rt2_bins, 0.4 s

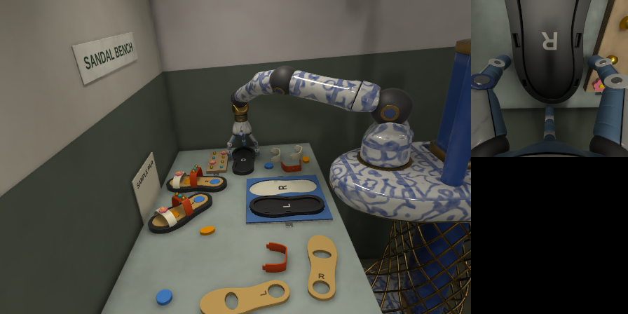R 524 -412 32, 1 -1 -100, 86 -51 1, 131, tips 0 -74 147, 63 37 147, -64 37 147. Base. Camera 453 885 638, 8 -89 -44, -100 -4 -9

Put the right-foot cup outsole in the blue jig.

0 128 128 124 128 128 128 21 128 129 128 127 127 128 128 128 128 128 128 128
